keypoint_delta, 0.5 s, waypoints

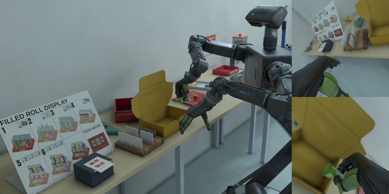R 173 597 1616, 0 100 0, -76 0 64, 14, tips 18 32 125, 21 61 125, 4 61 126, -13 60 122, -28 62 109. L 185 593 1218, 0 100 1, 100 0 1, 96, tips 15 12 123, 21 -106 124, 4 -106 125, -13 -107 122, -28 -104 102. Base. Camera 740, -2 34 94, 100 5 0

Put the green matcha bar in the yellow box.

R454503437496500500503500494t500501500i500499500m500499500r500500500l500500500 L500500500
